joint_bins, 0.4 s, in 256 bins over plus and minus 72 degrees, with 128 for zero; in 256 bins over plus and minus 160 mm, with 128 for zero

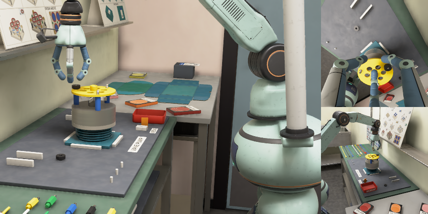R joints -20 33 67 -2 73 92, 555 202 223, 1 1 -100, 32 -95 0, 38, tips 0 -27 147, 23 13 146, -24 13 147. Torso joints 286. Base. Camera 67 1431 465, 17 -95 -24, -98 -18 3

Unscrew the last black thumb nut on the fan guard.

137 126 136 129 122 140 69 128 128 128 128 128 128 128 128 128 128 128 128 128
